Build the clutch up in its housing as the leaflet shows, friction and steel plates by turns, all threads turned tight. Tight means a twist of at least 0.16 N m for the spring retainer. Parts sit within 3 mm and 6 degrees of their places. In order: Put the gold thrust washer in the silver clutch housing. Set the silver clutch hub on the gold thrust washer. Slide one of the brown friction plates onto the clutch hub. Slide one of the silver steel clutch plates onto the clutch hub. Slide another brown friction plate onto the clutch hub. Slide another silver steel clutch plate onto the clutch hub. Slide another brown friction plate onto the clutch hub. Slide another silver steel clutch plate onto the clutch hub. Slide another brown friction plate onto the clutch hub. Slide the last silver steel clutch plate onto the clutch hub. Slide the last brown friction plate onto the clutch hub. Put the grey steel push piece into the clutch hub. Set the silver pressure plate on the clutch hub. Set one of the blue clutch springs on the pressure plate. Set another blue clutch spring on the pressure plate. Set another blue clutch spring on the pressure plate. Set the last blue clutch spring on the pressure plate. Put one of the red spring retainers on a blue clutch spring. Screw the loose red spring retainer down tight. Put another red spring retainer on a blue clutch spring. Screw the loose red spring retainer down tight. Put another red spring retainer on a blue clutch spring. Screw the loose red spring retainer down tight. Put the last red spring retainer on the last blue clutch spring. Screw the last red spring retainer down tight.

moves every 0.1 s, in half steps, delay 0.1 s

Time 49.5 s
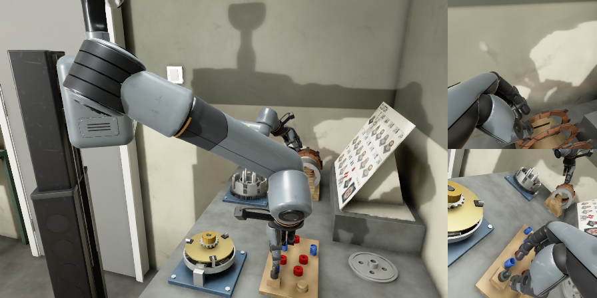C517 R531605395500600500517500599013t517526624i525567625m506543575r487540567e461504359 L582594557555583488470506405012t516468624i525439625m506439625r487460566e460554562

Lm500505500
L499500502t500494500i499506500m500505500
Lt500495500i500505500m500505500
Lt501494498i500504498m500503498
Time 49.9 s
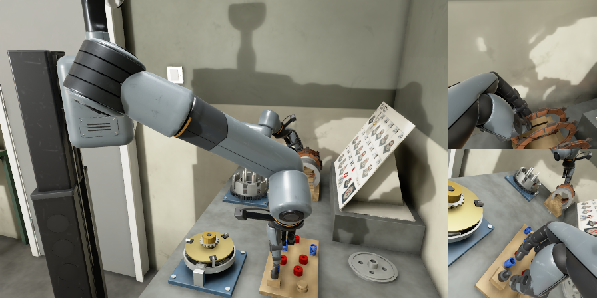C517 R531605395500600500517500599013t517526624i525567625m506543575r487540567e461504359 L583595557555583488470506405001t516462624i524445626m506444625r487460566e462554560

Lt503482492i499509495m500507495r500500498
Lt504471485i499514492m500512492r500500497
L498492499t505470484i499516492m500514492
L498480499t505471486r500500497
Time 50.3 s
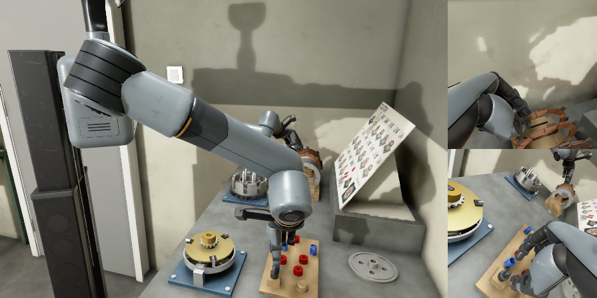C517 R531606395500600500517500599013t517526624i525567625m506543575r487540567e461504359 L583595557555583488470506405000t516459623i524446624m506445624r487460564e462554560

L500468497t505472486r500500497
L497458498
L478448505r500500497
L453440514e467502551
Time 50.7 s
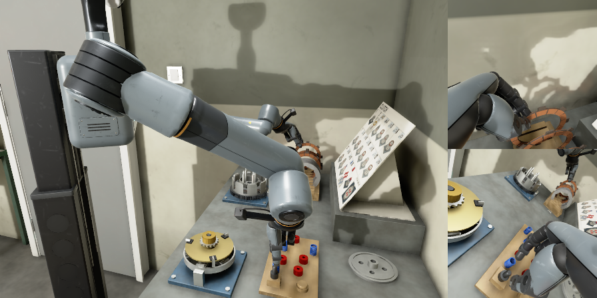C517 R531606395500600500517500599013t517526624i525567625m506543575r487540567e461504359 L582586557555583488470506405000t516459623i524446624m506446624r487460561e460553563

L423438523
L397436530496500502500r500499498
L383444522484500508500
L382456501469498513500e431516545
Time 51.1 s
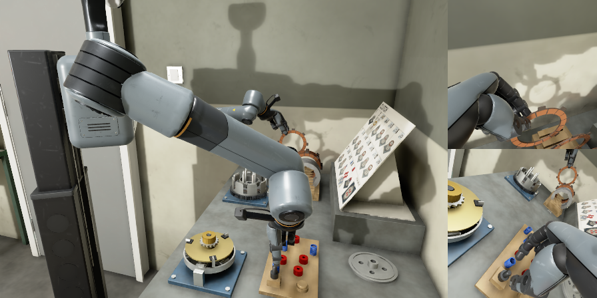C517 R531605395500600500517500599013t517526624i525567625m506543575r487540567e461504359 L565574561555582486470504405000t516459623i524446624m506446624r487459558e451555574

L400482471451494523500r500499499e456518516
L420504449438492530500
L435518438433492533500
L437526435431492535500
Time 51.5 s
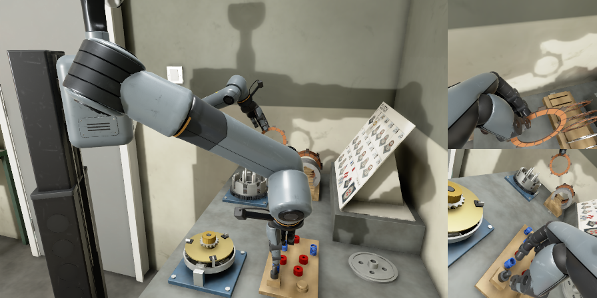C517 R531605395500600500517500599013t517526624i525567625m506543575r487540567e461504359 L544571554543579457477463410000t516459623i524446624m506446624r487458557e440560578

L437532435430492534500e481542459
L436540436431492532500e468532482
L439554439432492530500e452522503
L444566442438492530500e448528492
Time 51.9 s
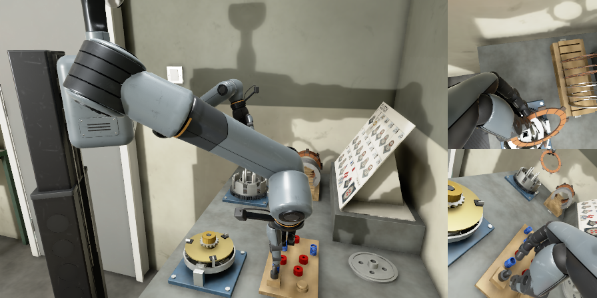C517 R531606395500600500517500599013t517526624i525567625m506543575r487540567e461504359 L530578539531557424496421439000t516459623i524446624m506446624r487458557e435569571

L456560455451494523500
L471544469468496515500
L487524484484498508500
hold
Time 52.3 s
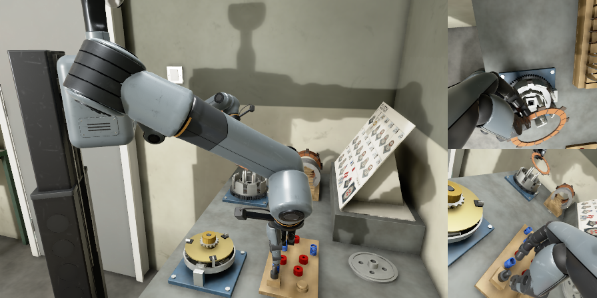C517 R531605395500600500517500599013t517526624i525567625m506543575r487540567e461504359 L522588530528535411511406466000t516459623i524446624m506446624r487458557e425574568

L500500500499500502500
hold
L500502500
L500518500504502498500
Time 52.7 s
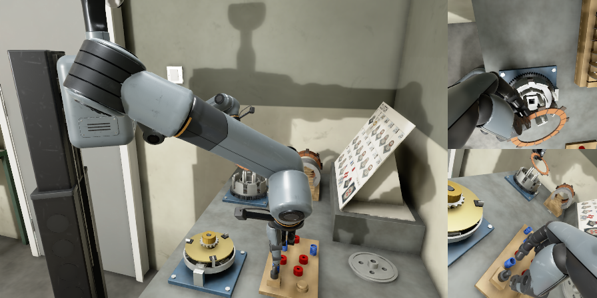C517 R531605395500600500517500599013t517526624i525567625m506543575r487540567e461504359 L522588530527535410512406467000t516459623i524446624m506446624r487458557e425575567

L501534498507504498500
L500546500506502499500
L499552502503500500500
L500546500
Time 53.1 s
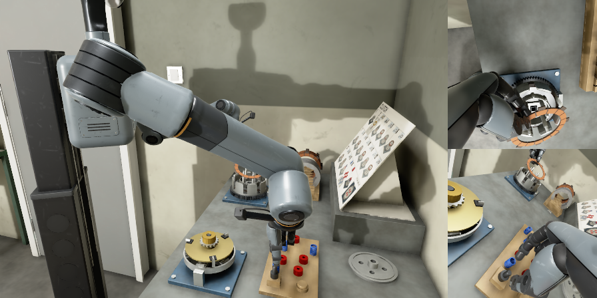C517 R531605395500600500517500599013t517526624i525567625m506543575r487540567e461504359 L522596530526538411510407464000t516459623i524446624m506446624r487458557e424575567

L500534500t504478490i499513495m500510495
L500518500t501492498i500504499m500504499
L500508500t500501500i500499500m500499500
Lt500501500
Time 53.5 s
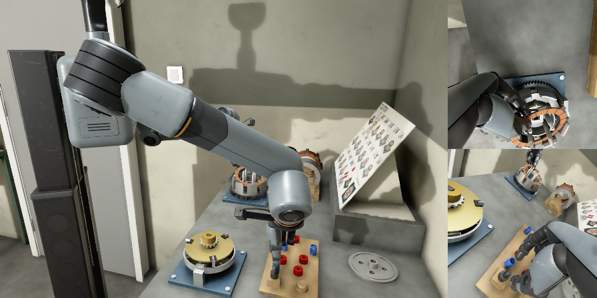C517 R531605395500600500517500599013t517526624i525567625m506543575r487540567e461504359 L522602530526538411510407464000t516460623i524445625m506445624r487458557e422576566

Lt500501499i500498499m500498499
Lt500501500i500498500m500498500
Lt500504500i500496500m500496500
hold
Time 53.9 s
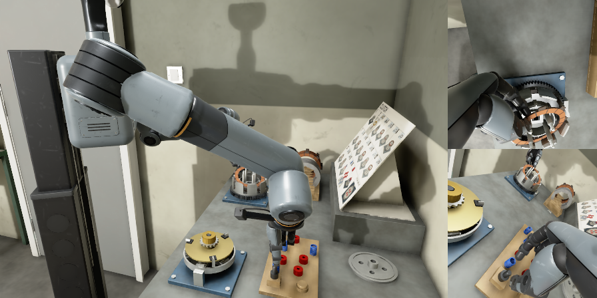C517 R531605395500600500517500599013t517526624i525567625m506543575r487540567e461504359 L522603530526538411510407464003t516462623i524442624m506443624r487458557e422576566

Lt500502500i500498500
hold
L499498504
L495492516
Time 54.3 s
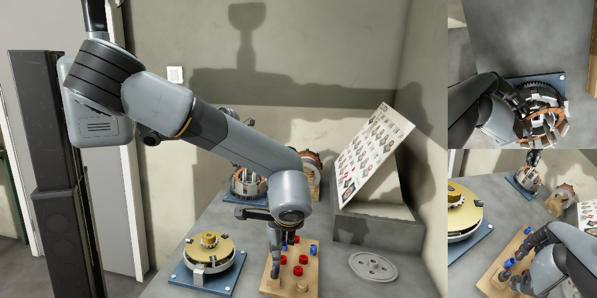C517 R531605395500600500517500599013t517526624i525567625m506543575r487540567e461504359 L522602530526538411510407464009t516465623i525440624m506440624r487458557e422576566

L492484532503500500500
L503474535513502493500
L522466527525502484500t500501500r500501501
L550464499544502474500t500502500r500501505
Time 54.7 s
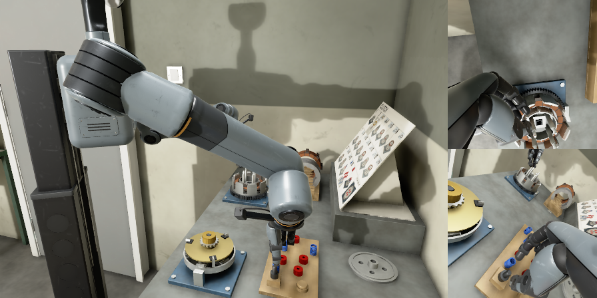C517 R531605395500600500517500599013t517526624i525567625m506543575r487540567e461504359 L523597537528545415505411455009t516465623i525440624m506440624r487458557e423574570

L574466472557502466500i500499500r500501505
L583468456563502463500t501502500r500501506
L583474456564502461500r500501505
L582480458565502460500m500499500
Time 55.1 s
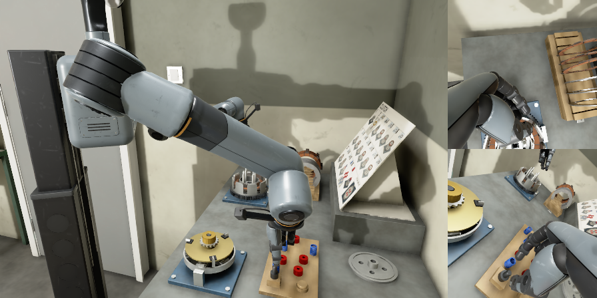C517 R531606395500600500517500599013t517526624i525567625m506543575r487540567e461504359 L540592530541569440483441421012t517467623i525439624m506440624r487460564e435570569

L582486458565502460500r500500502
L579494458561502462500r500500501e565476470
L574498462556502465500
L559506471541502474500
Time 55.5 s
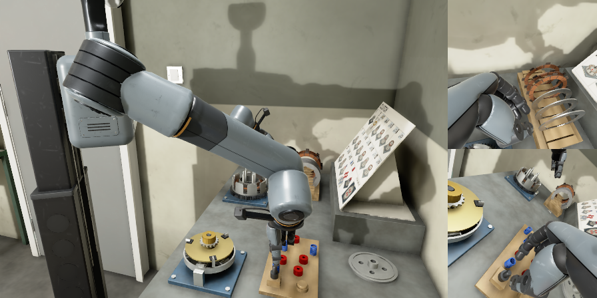C517 R531605395500600500517500599013t517526624i525567625m506543575r487540567e461504359 L556590524558575469472482406012t517467623i525439624m506439624r487460566e446566565

L542514480522502485500
L520512491509500492500
L505504497502500497500
hold
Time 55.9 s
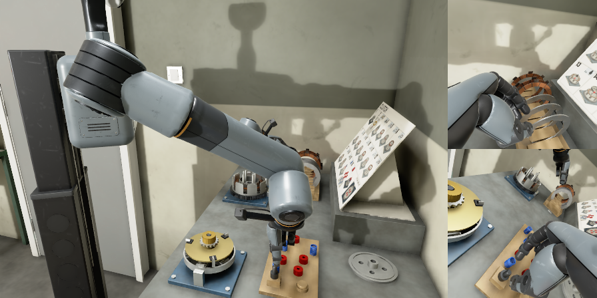C517 R531605395500600500517500599013t517526624i525567625m506543575r487540567e461504359 L564592520565573480470500404012t517467623i525439624m506439624r487460566e453564558

hold
L511516496503502500500
L522528492
L526530490
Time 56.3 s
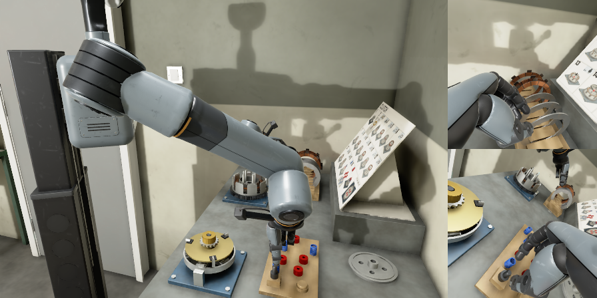C517 R531605395500600500517500599013t517526624i525567625m506543575r487540567e461504359 L565594520565573480469501405012t517467623i525439624m506439624r487460566e453564558

L523524493501500498500t500499500i500502500m500502500
L514514496t500496500i500504500m500504500
L503506500i500504500
Li500505500m500504500
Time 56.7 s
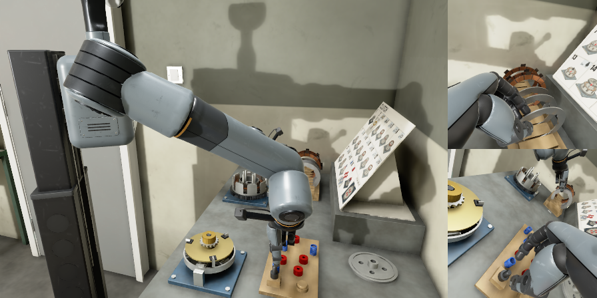C517 R531606395500600500517500599013t517526624i525567625m506543575r487540567e461504359 L569599518565573480469502405008t517465623i525441625m506441624r487460566e456563553

Lt500497500i500505500m500504500
L500500500t500497500i500505500m500504500
Lt500497500i500504500m500504500
L500498500t500501500i500501500m500499500
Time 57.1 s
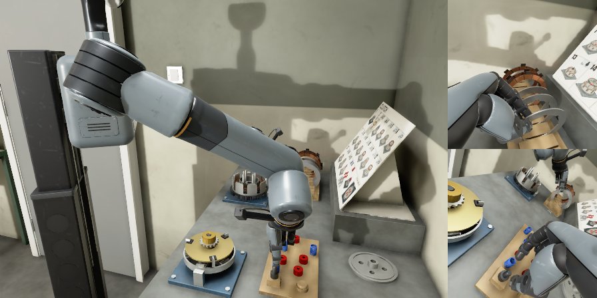C517 R531605395500600500517500599013t517526624i525567625m506543575r487540567e461504359 L569599518565573480469502405000t517463623i524446625m506446624r487460566e456563553

L500492500t501489496i500506497m500504497r500500499
L501482498t503477490i499512494m500510494r500500497e505492507
L500468497t504470486i499515493m500513493
L497458500499500502500t504472486i499515493r500500497
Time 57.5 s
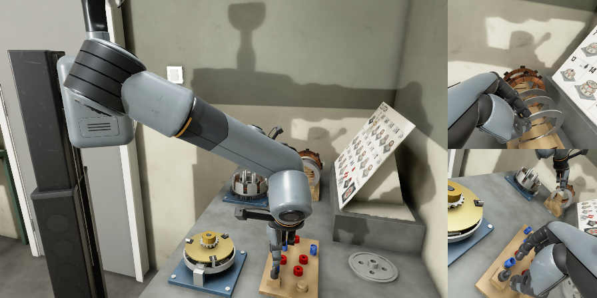C517 R531605395500600500517500599013t517526624i525567625m506543575r487540567e461504359 L569596518565573480469502405000t517460623i524447624m506447623r487460564e456563554

L494456508487496507500r500500497
L488458516473494514500i499516493r500500497
L476470524456490524500r500500497
L461478530442486531500e481508521
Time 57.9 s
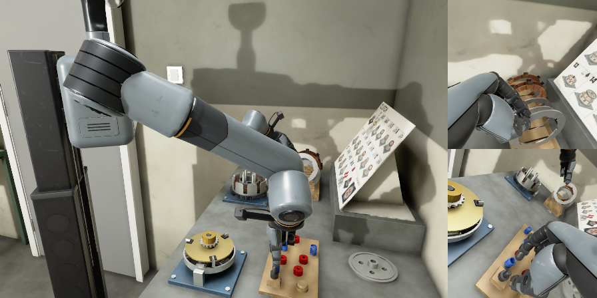C517 R531606395500600500517500599013t517526624i525567625m506543575r487540567e461504359 L567588520560575472473486405000t517459622i524447625m506447623r487460561e456562556

L434484529437486534500i499517492r500499497
L409488525439486535500
L388492518439486535500
L378494515437486534500t505474487r500499499e425546504
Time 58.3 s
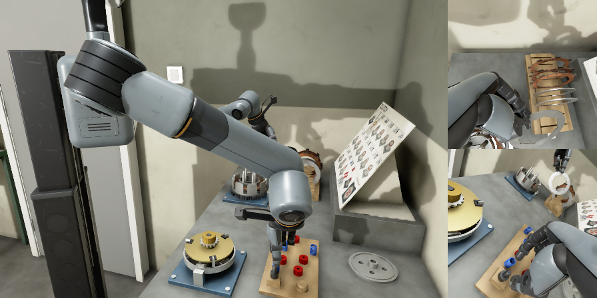C517 R531606395500600500517500599013t517526624i525567625m506543575r487540567e461504359 L551584525547569444492440420000t517459622i524447625m506447623r487459558e449566560

L376504514440488534500
L385512513447488532500
L413516510457492525500e436528497
L444514506471496518500e455510515
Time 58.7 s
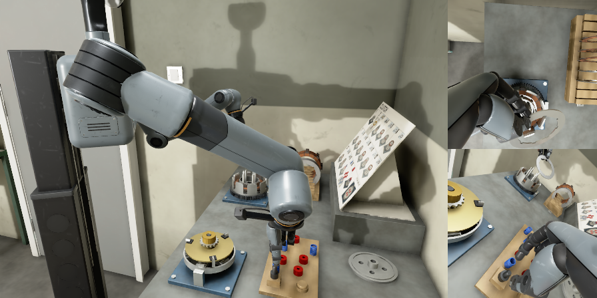C517 R531605395500600500517500599013t517526624i525567625m506543575r487540567e461504359 L526584528540550423516414452000t517459622i524447625m506447623r487458557e431577559

L472510503487498510500e478502515
L490504500
L498502499499500502500
hold
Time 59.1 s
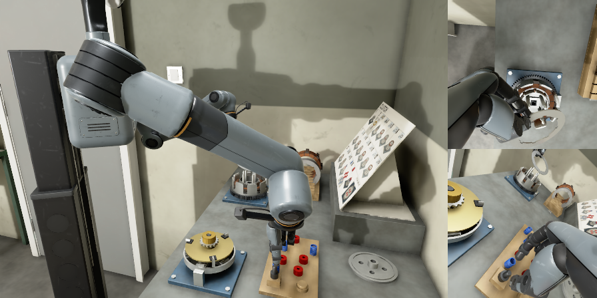C517 R531605395500600500517500599013t517526624i525567625m506543575r487540567e461504359 L520586528539545420521411460000t517459622i524447625m506447623r487458557e425578561

L500504500500500500500
L501518498507496498500
L500536497514492496500
L500550497511494496500
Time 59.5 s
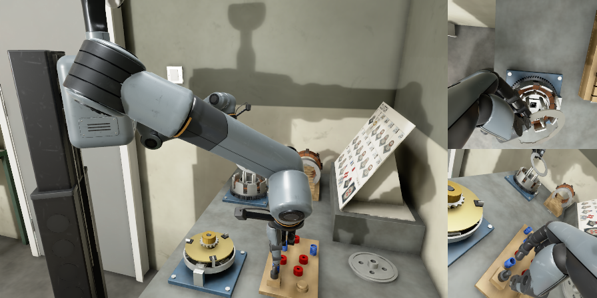C517 R531605395500600500517500599013t517526624i525567625m506543575r487540567e461504359 L521589528540548422521412457000t517459622i524447625m506447623r487458557e425578561

L498556499
L500550500
L500538503
L498522503
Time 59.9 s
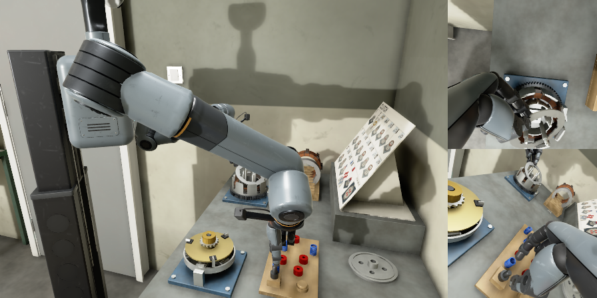C517 R531605395500600500517500599013t517526624i525567625m506543575r487540567e461504359 L521599528542550424521413455000t517459622i524447625m506447623r487458557e420580560

L498510503t503480491i499513494m500509495r500499499
Lt501493498i500505499m500503499r500499500
L499500502t500501500i500499500m500499500r500501500
L499498502t500501500i500499500r500501501
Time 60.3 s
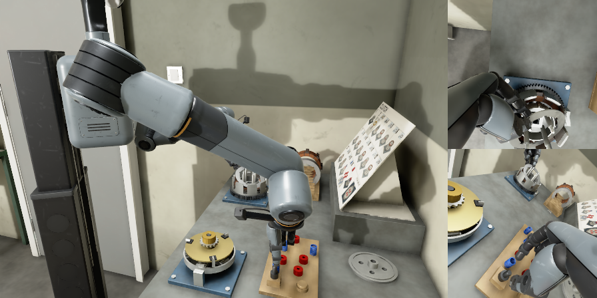C517 R531605395500600500517500599013t517526624i525567625m506543575r487540567e461504359 L521602528542550424521413455000t517461623i524446625m506447624r486457557e419580560

Lt500501499i500498499m500498499
Lt500501500i500498500m500498500
Lt500504500i501494500m500495500r500500501
Lt500505501m500495501r500501505
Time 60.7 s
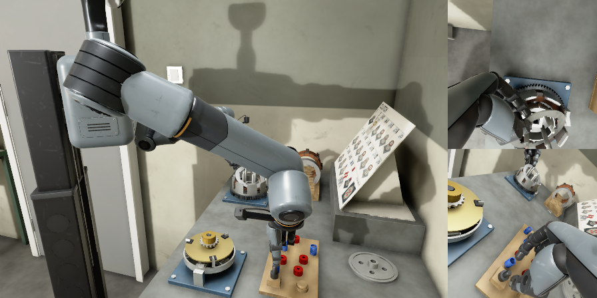C517 R531605395500600500517500599013t517526624i525567625m506543575r487540567e461504359 L520601528542550424521413455004t517463623i524443625m506443623r487458558e419580560

Lr500502506
Lm500498501r500501506
Lr500500505
hold
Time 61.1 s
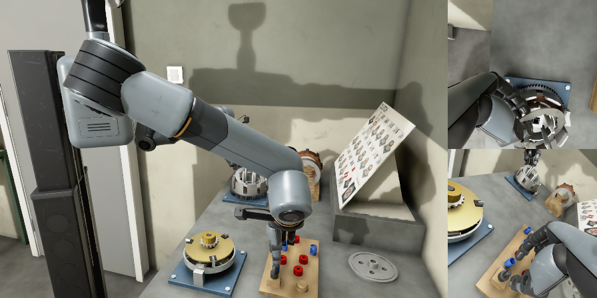C517 R531605395500600500517500599013t517526624i525567625m506543575r487540567e461504359 L520601528542550424521413455012t517467623i525439625m506439624r487460564e419580560

hold
L492490514
L486480530501500498500
L499468543512504494500
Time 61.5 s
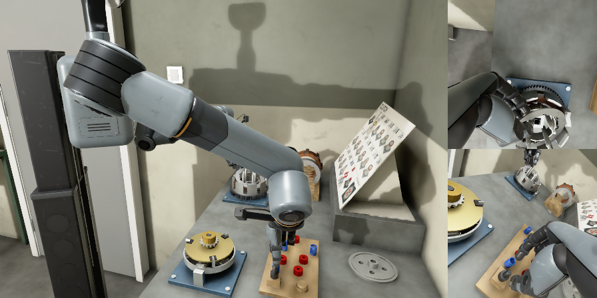C517 R531606395500600500517500599013t517526624i525567625m506543575r487540567e461504359 L519600530543550424521413455012t517467623i525439625m506438625r487460566e418580561

L524460547525508492500
L566456542542514485500
L603458531557520479500e590448541
L620462526566522475500
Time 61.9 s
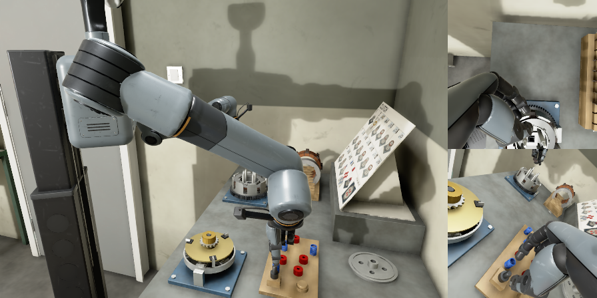C517 R531605395500600500517500599013t517526624i525567625m506543575r487540567e461504359 L528592540542563434509425434012t517467623i525439625m506439625r487460566e424576567

L621466528567522474500
L618472528567520474500
L616478528565520473500
L612486526564520474500e565450493
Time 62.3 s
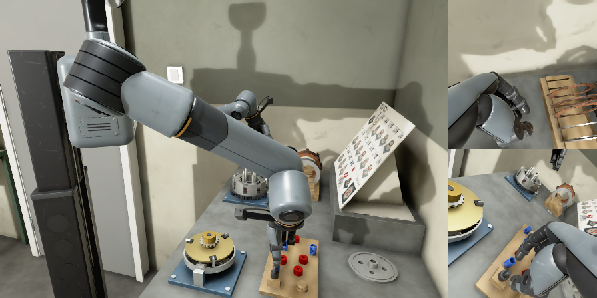C517 R531605395500600500517500599013t517526624i525567625m506543575r487540567e461504359 L555586546546581463485466407012t517467623i525439625m506439625r487460566e444563571

L602494523559520478500
L577504515542514482500
L549514506522508489500
L523512500
